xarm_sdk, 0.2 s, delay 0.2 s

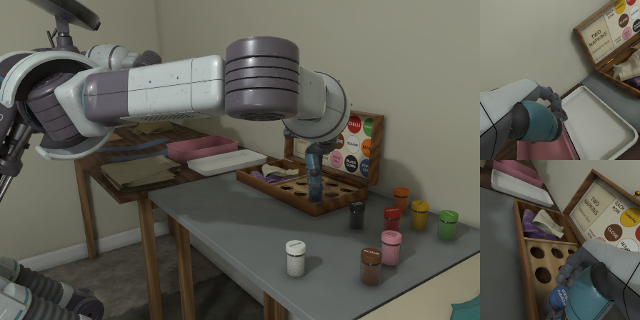R 712 -344 77, 1 1 -100, 68 73 1, 52, tips 21 22 153, 30 94 155, 6 94 154. L 646 277 206, 8 -1 -100, -98 17 -8, 0, tips 44 -96 117, 41 -136 150, 8 -50 80. Base. Camera -131 -1148 497, 56 78 -28, 81 -59 -4
right.set_servo_cartesian([712.3, -343.9, 76.6, 179.1, -0.1, 136.9])
right.set_gripper_position(371)
right.move_thumb(21.1, 21.8, 152.7)
right.move_index(29.8, 93.9, 154.6)
right.move_middle(6.1, 94.5, 154.2)
left.set_servo_cartesian([646.0, 277.1, 206.5, -175.6, 0.0, -100.1])
left.set_gripper_position(0)
left.move_thumb(43.9, -95.6, 116.6)
left.move_index(40.6, -136.5, 149.9)
left.move_middle(7.7, -49.9, 80.3)
base.move(0.0, 0.0, 0.0)

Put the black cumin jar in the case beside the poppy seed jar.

right.set_servo_cartesian([711.9, -352.1, 112.1, 179.1, -0.1, 136.9])
right.set_gripper_position(386)
right.move_thumb(21.4, 21.3, 152.6)
right.move_index(29.8, 94.9, 154.6)
right.move_middle(6.1, 95.4, 154.2)
left.move_thumb(43.8, -95.5, 116.6)
left.move_index(41.1, -135.6, 149.9)
left.move_middle(7.7, -49.9, 80.0)
base.move(0.1, 0.0, 0.0)
